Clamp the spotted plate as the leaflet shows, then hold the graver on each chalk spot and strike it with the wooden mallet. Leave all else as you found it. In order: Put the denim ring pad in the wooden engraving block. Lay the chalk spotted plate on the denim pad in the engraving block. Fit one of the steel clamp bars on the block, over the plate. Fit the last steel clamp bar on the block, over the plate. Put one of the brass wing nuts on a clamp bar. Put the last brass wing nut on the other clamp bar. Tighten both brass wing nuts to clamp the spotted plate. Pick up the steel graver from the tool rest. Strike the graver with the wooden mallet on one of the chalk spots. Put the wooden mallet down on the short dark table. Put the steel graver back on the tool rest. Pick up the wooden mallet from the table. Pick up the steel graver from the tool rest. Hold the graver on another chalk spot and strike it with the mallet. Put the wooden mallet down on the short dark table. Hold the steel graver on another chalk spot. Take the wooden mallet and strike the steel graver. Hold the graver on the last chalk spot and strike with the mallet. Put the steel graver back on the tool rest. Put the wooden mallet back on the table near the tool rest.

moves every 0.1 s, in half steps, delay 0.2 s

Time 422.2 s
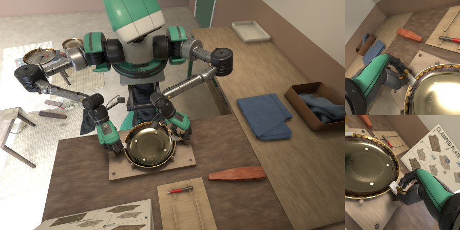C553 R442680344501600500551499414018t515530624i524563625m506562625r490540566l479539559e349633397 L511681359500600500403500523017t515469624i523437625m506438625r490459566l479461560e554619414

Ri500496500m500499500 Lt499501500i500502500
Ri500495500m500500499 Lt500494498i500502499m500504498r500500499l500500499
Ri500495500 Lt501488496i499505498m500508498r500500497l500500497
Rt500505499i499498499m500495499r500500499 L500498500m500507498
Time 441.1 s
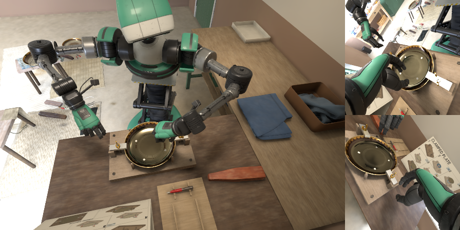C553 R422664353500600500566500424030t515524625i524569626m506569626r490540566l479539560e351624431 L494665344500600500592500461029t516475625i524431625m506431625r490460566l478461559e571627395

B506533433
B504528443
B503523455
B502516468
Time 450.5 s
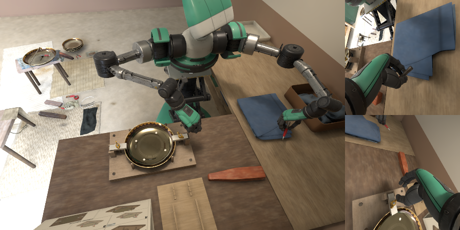C553 R522664360500600500587500451030t515524625i524569626m506569626r490540566l479539560e428625413 L645683375516596479571474435007t515464624i520442625m504442625r487445622l472445609e649631448

R532516473501510499500t500496500i500504500m500505500
R563532444503522494500t500490500i500510500m500510500
R582544430506536492500t500485500i500515500m500515500
R582542430508550488500t500484500i500516500m500516500
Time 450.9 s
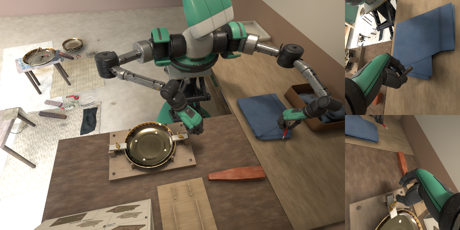C553 R526666357501600500585499447034t515522625i524571626m506571626r490540566l479539560e429625412 L645682375516596479571474435007t515464624i520442625m504442625r487445622l472445609e649631448

R578540434506558486500e577494453
R575538436506562486500
R575536436508564485500
R575538436508564485500
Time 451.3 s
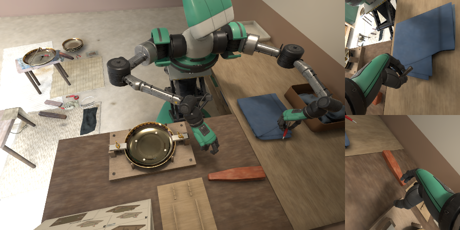C553 R542675343510599505562498422067t515506625i524588626m506588626r490540566l479539560e444625400 L646683375516596479571474435007t515464624i520442625m504442625r487445622l472445609e649631448

R578540434506560486500
R580540434505554487500e614520473
R583542431503540489500e621526484
R578538437502524493500
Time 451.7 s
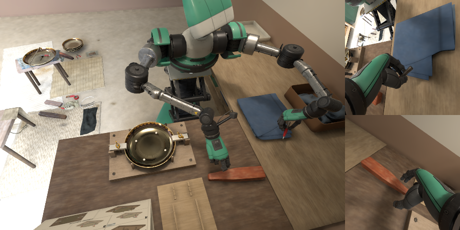C553 R558683330521598505524499403069t515504625i524589626m506589626r490540566l479539560e463627393 L646683375516596479571474435007t515464624i520442625m504442625r487445622l472445609e649631448

R550524460500512497500
R519510485 L499500501
hold
hold
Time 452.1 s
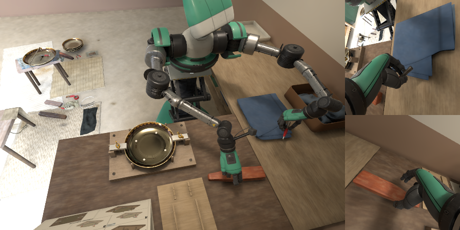C553 R571689320525597503509501400069t515504625i524589626m506589626r490540566l479539560e485632391 L646683375516596479571474435007t515464624i520442625m504442625r487445622l472445609e649631448

R500498500
hold
R500512503
R498538507499498499500
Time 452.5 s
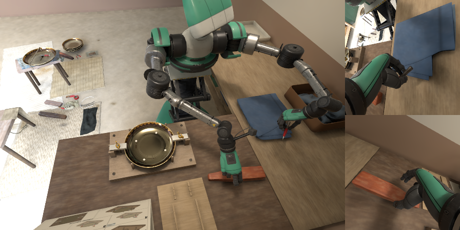C553 R571689319526597502509500400069t515504625i524589626m506589626r490540566l479539560e486632391 L645683375516596479571474435007t515464624i520442625m504442625r487445622l472445609e649631448

R498556510
R500556506
R500546503
R500538500
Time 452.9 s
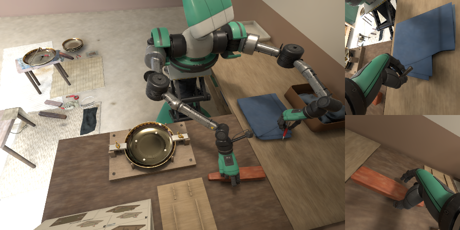C553 R571697320526596502510500400069t515504625i524589626m506589626r490540566l479539560e485635391 L645683375516596479571474435007t515464624i520442625m504442625r487445622l472445609e649631448

R500526500e506506500
R500512500
hold
hold
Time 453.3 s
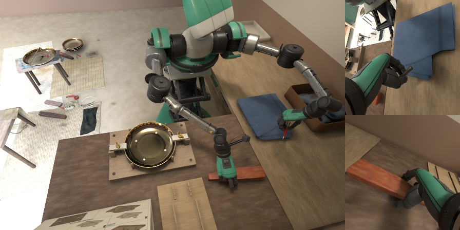C553 R571704320526596502510500400069t515504625i524589626m506589626r490540566l479539560e486639391 L645683375516596479571474435007t515464624i520442625m504442625r487445622l472445609e649631448

Rt500504500i500497500m500495500
hold
Ri500497500m500495500
Rt500504500i500496500m500495500
Rm500495500
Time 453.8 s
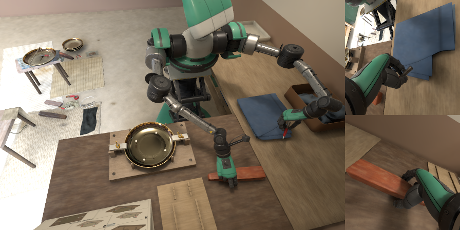C553 R571704320526596502510500400064t515507625i524587626m506585626r490540566l479539560e486639391 L646683375516596479571474435007t515464624i520442625m504442625r487445622l472445609e649631448

Rt500503500i500496500m500495500
Rt500504500i500496500m500494500
Ri500496500m500494500 Lt497489496i500508497
Rt499504500i500495500m500494500
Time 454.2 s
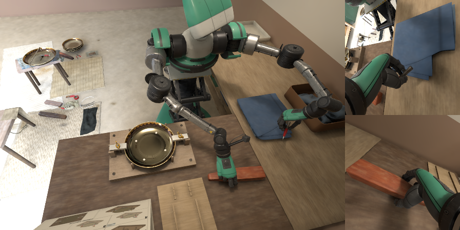C553 R571704320526596502510500400056t515511625i524583626m506580626r490540566l479539560e486639391 L646683375516596479571474435007t515464624i520442625m504442625r487445622l472445609e649631448

Rt499504500i500495500m500500499
Rt500504500i500494500
Rt500499500i500497500
Rt501512498i499493499m500492499r500500499l500500499
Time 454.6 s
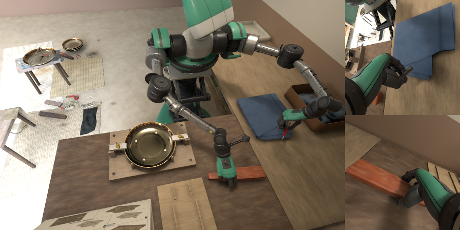C553 R571704320526596502510500400047t515514625i524577626m506575626r490540566l479539560e486639391 L645683375516596479571474435007t514465624i521442625m504442625r487445622l472445609e649631448

Rt502525494i499487497m499485496r500500497l500500497
Rt503535490i498482496m499482495l501500497
Rr500500497
Rt503535490i498482496m500483495r500500497l501501497
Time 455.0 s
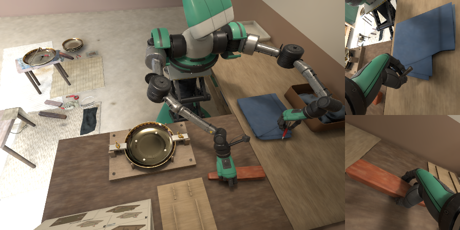C553 R571704320526596502510500400043t515516624i524575625m506574625r490540564l479539558e486639391 L645683375516596479571474435007t514465624i521442625m504442625r487445622l472445609e649631448

hold
R500492500r500500497
R500480500r500500497l500500498 Lt499489497i500507498
R500458500
